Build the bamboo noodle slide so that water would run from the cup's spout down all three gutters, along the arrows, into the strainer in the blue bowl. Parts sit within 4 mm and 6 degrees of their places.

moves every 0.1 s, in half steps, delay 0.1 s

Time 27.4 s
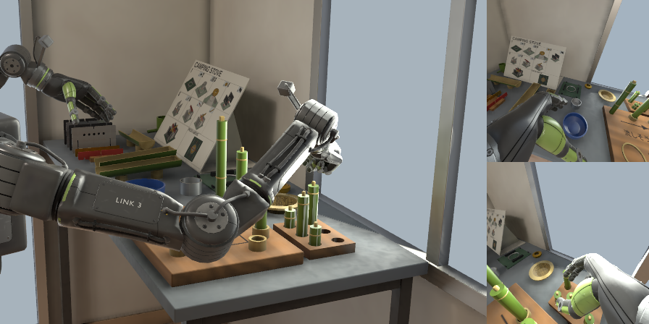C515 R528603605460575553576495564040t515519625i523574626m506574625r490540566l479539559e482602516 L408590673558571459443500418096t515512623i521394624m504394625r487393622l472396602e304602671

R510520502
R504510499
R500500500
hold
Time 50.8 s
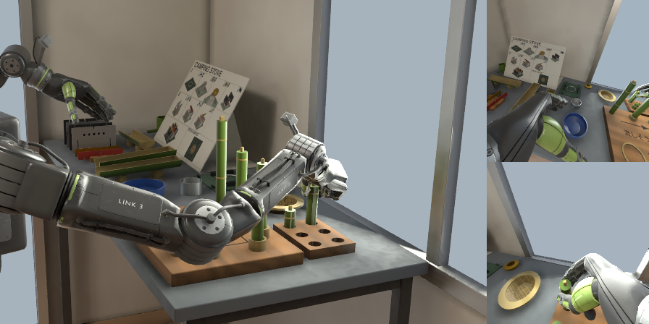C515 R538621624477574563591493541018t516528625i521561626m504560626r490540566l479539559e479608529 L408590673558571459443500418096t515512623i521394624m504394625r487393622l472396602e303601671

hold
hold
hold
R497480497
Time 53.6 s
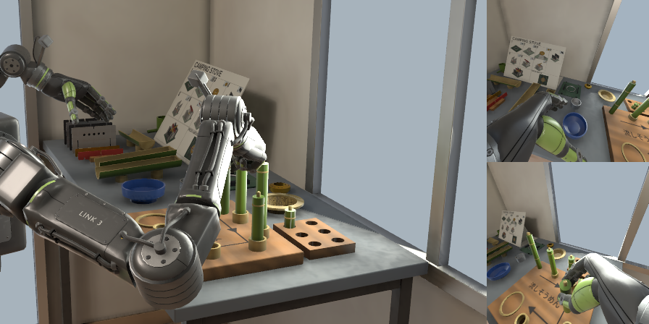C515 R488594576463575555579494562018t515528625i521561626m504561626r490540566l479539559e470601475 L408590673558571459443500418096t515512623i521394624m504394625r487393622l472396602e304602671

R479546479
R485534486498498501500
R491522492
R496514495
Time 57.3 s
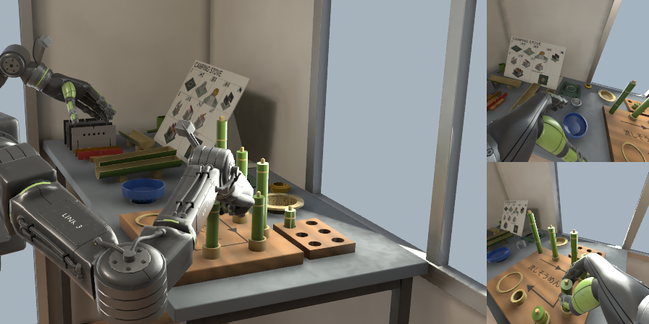C515 R483613573463576553577493564019t514528625i521561625m504562625r490540566l479539559e459601462 L408590673558571459443500418096t515512623i521394624m504394625r487393622l472396602e304602671

Rt500507500m500497499
Rt500507499i500499499m500498499
Rt500502499i500499500m500499500
Rt500498499i500501500m500501500
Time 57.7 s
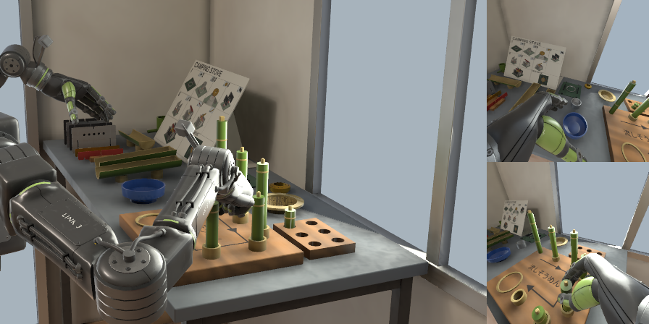C515 R483613573463576553577493564019t514528626i521560625m504561625r490540566l479539559e459601462 L408590673558571459443500418096t515512623i521394624m504394625r487393622l472396602e304602671

Rt500496499i500503500m500503500
R498496501t500495500i499505500m500505500
R498478501t500490499i501512500m500513500
R500458500t501493499m501510500
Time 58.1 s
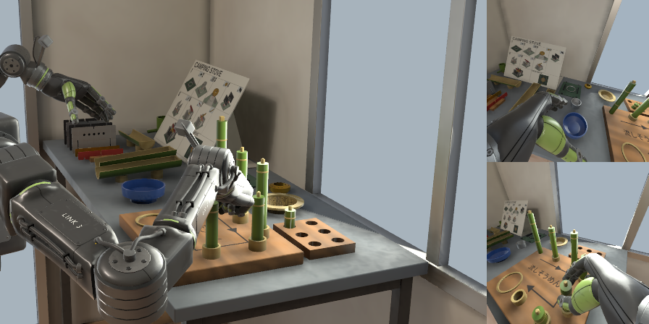C515 R483612573463576553577493564027t514523626i520564625m504565625r490540566l479539559e459601462 L408590673558571459443500418096t515512623i521394624m504394625r487393622l472396602e304602671

R500436500499498498500t501497499i503507501
R500424500m502502501e523480520
R513434509497496500500t500502500e535516544
R527452522496496498500i501501500e548540574
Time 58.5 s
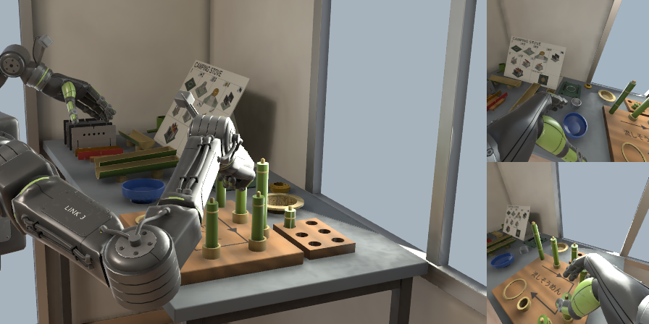C515 R484598573463577552576493564041t515518625i523573626m506574625r490540566l479539559e463596464 L408589673558571459443500418096t515512623i521394624m504394625r487393622l472396602e304601671

R532460528495494497500e549538584
R542462533495494497500e546518587
R559464547493492495500
R574468561491492492500
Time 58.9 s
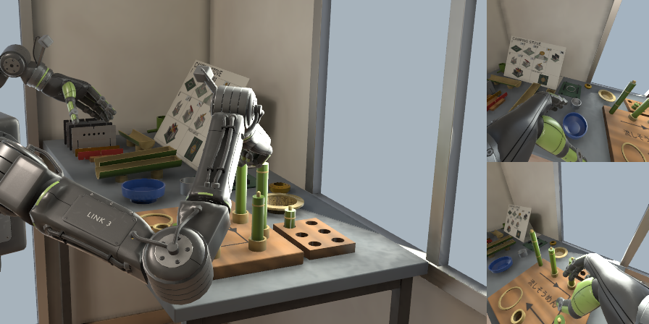C515 R493590579462579547573494568040t515519625i524574626m507574626r490540566l479539559e473603482 L408590673558571459443500418096t515512623i521394624m504394625r487393622l472396602e304602671

R579472564491492492500
R579476564491490492500
R579488567491490492500
R573506569491492492500
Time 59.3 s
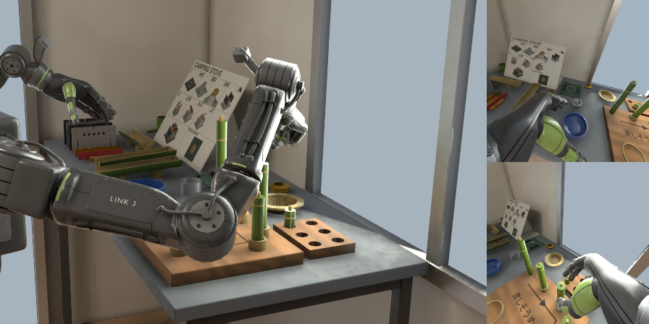C515 R510586593462584538567497574040t515519625i524574626m507574626r490540566l479539559e482597506 L408590673558571460443500418096t515512623i521394624m504394625r487393622l472396602e304601671

R560534567492494491500
R547558560493494492500
R530578553495494494500
R519586547496494493500
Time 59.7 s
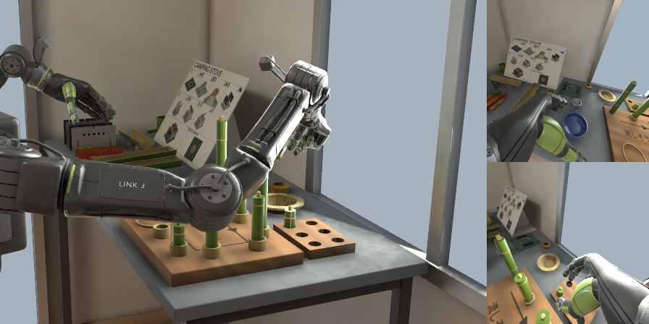C515 R522595607463588530562499578040t515519625i524574626m507574626r490540566l479539559e483592524 L408590673558571459443500418096t515512623i521394624m504394625r487393622l472396602e303601671

R513584539496494493500
R510572533496496495500
R508560528497498497500
R506544522499498496500
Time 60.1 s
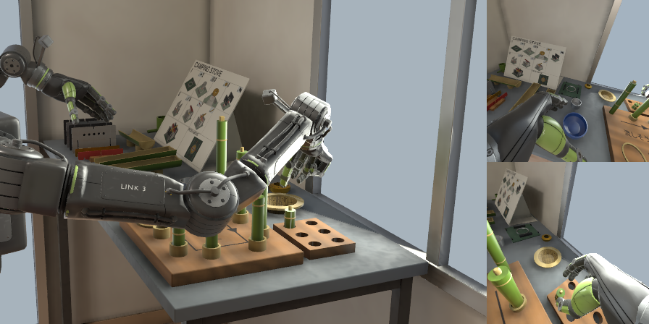C515 R525613616465590525559500581040t515519625i524574626m507574626r490540566l479539559e481597532 L408590673558571459443500418096t515512623i521394624m504394625r487393622l472396602e303601671

R503530513497498497500
R501518507499498498500
R500508503
hold
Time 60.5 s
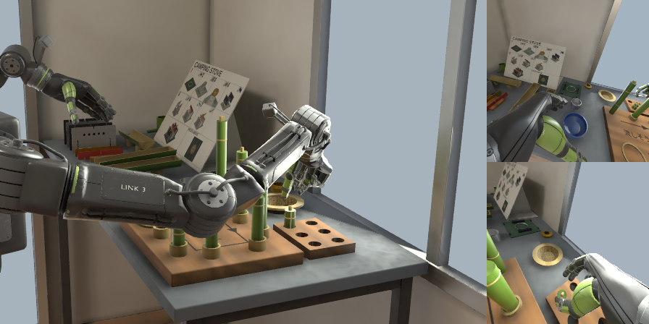C515 R525620619467591523557500582040t515519625i524574626m507574626r490540566l479539559e480599535 L408590673558571459443500418096t515512623i521394624m504394625r487393622l472396602e303601671

hold
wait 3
R499496496
hold
R500498497
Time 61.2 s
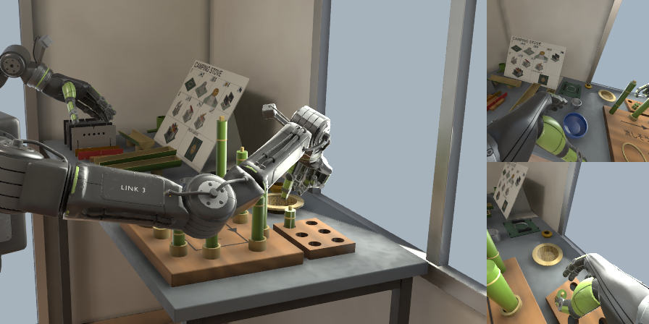C515 R525620619467591523557500582040t515519625i524574626m507574626r490540566l479539559e480599535 L408590673558571459443500418096t515512623i521394624m504394625r487393622l472396602e303601671

hold
hold
R499516498
R499536496
R499544496
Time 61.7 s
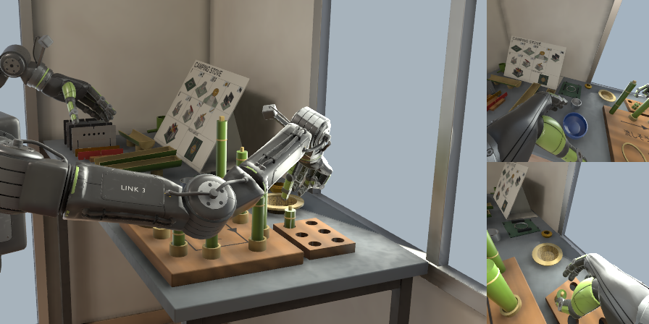C515 R525621619467591523557500582040t515519625i524574626m507574626r490540566l479539559e480600535 L408590673558571459443500418096t515512623i521394624m504394625r487393622l472396602e303601671

R500542497
R499534498
R499524498
R499510498
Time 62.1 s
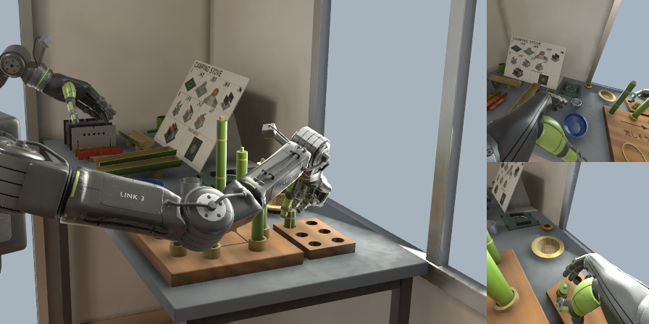C515 R525631618467591523558500582040t515519625i524574626m507574626r490540566l479539559e479605534 L408590673558571459443500418096t515512623i521394624m504394625r487393622l472396602e303601671

hold
hold
R500498497t501509500i497495500m498494500
Rt501511500i498496501m497496501
Rt501509500m498496501
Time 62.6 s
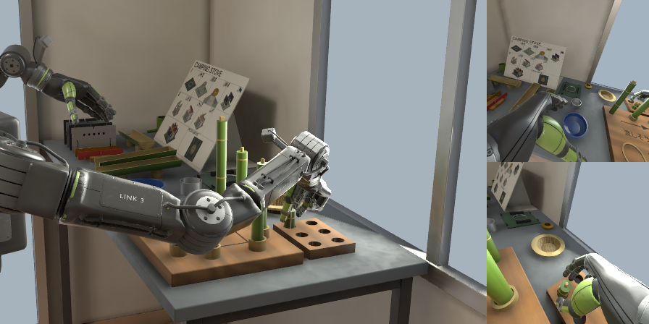C515 R525632618467591523558500582038t515521625i523573626m506573626r490540566l479539559e479606534 L408590673558571459443500418096t515512623i521394624m504394625r487393622l472396602e303601671

Ri499496500m499495500
Ri499494500m500494500
Ri499494499m500494499
Ri500494499m500494499
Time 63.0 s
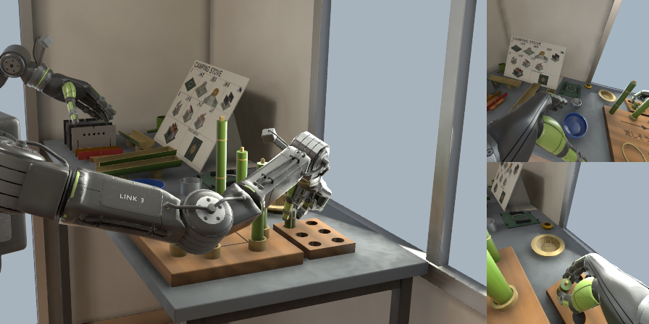C515 R525632618467591523558500582023t516529625i521568626m504566626r490540566l479539559e479606534 L408590673558571459443500418096t515512623i521394624m504394625r487393622l472396602e303601671

Ri500493498m500496499
Rt500502499i500493499
Rt500504499i500494499m500498500
Rt500506498i500494499
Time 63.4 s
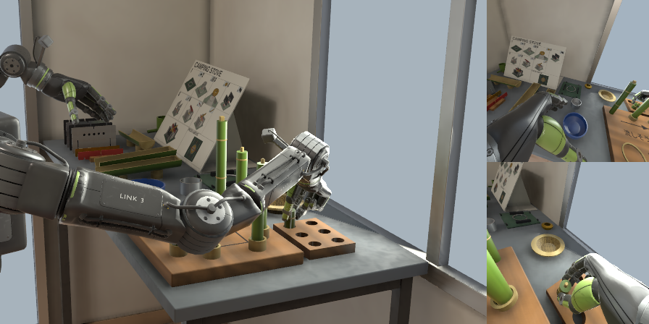C515 R525632618467591523558500582019t516528625i521562626m504561625r490540566l479539559e479606534 L408590673558571459443500418096t515512623i521394624m504394625r487393622l472396602e303601671

Rt500508498i500493498
R499494498t500510497m500500499
R499480498
R500460497
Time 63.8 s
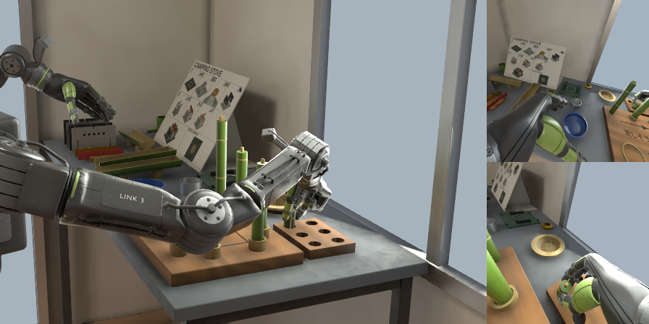C515 R525632618467591523558500582018t515528624i522561626m504561626r490540566l479539559e479606534 L408590673558571459443500418096t515512623i521394624m504394625r487393622l472396602e303601671

R500436497e510464502
R499418498500498500500
R497404497500496500500
R497396497500494500500
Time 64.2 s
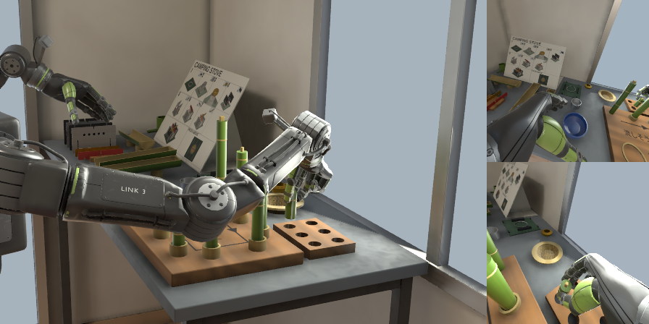C515 R526620618467591523557500582018t515529624i522562626m504562625r490540566l479539559e480599535 L408590673558571459443500418096t515512623i521394624m504394625r487393622l472396602e303602671

R493394495500494500500
R486396493500496500500
R464406486500496500500
R441422477500494500500
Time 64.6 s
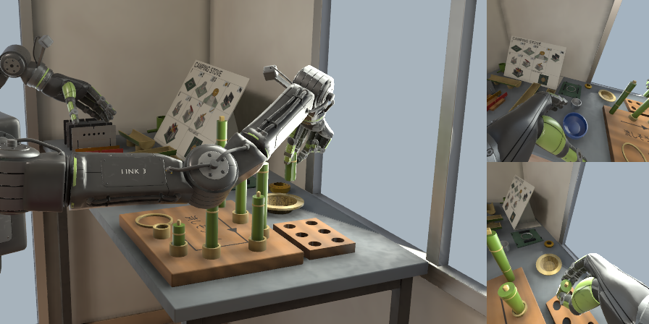C515 R524597618466591522554500584018t515529624i522562626m504562625r490540566l479539559e481585539 L408590673558571459443500418096t515512623i521394624m504394625r487393622l472396602e303602671

R423452469500492500500
R409478465500492500500e511528451
R403494465500492500500
R400500464498490501500
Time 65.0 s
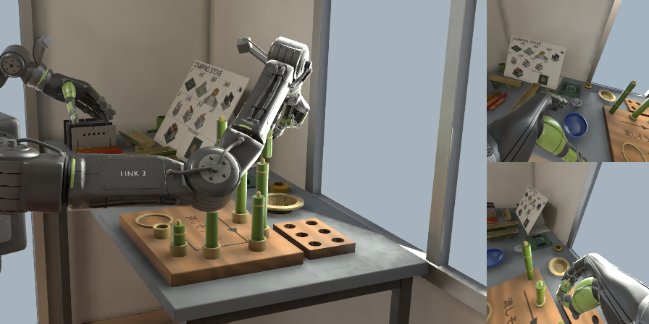C515 R508585612465592520549499587018t515529624i522562626m504562625r490540566l479539559e483587531 L408590673558570459443500418096t515512623i521394624m504394625r487393622l472396602e303602671

R399504463498490501500
R400510464500492503500
R404524469501492502500
R407538472500490500500
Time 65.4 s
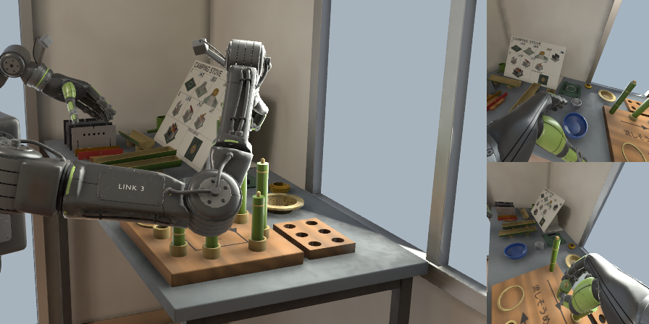C515 R486586605464592518544500590018t515529624i522562626m504562625r490540566l479539559e483594522 L408590673558571459443500418096t515512623i521394624m504394625r487393622l472396602e303602671

R418556476498490501500
R426570479500492503500
R439572484500494503500
R451568489501494502500
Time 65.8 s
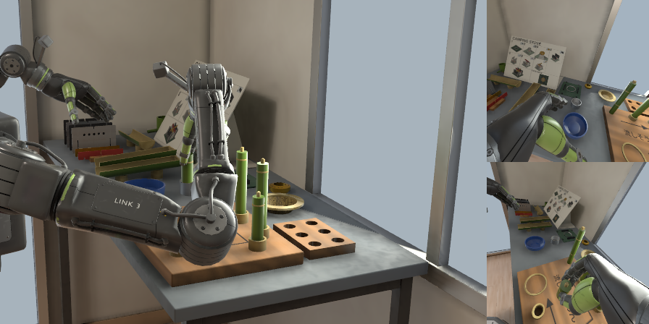C515 R468598600464592515538500592018t515529624i522562626m504562625r490540566l479539559e481604514 L408590673558571459443500418096t515512623i521394624m504394625r487393622l472396602e304602671

R462560493
R471548494500496500500
R482534494
R489522496
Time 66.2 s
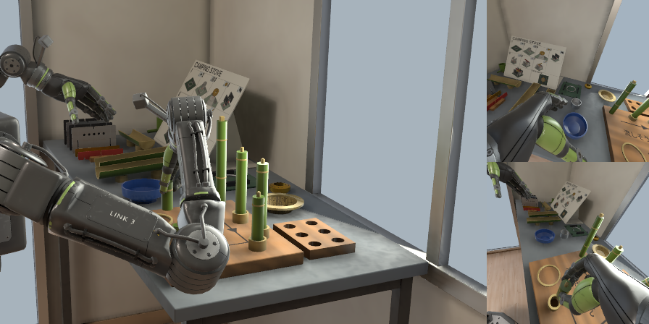C515 R459611598463592514535500594018t515529624i522562626m504562625r490540566l479539559e478612508 L408590673558571459443500418096t515512623i521394624m504394625r487393622l472396602e304602671

R495512497
R497506497
hold
hold
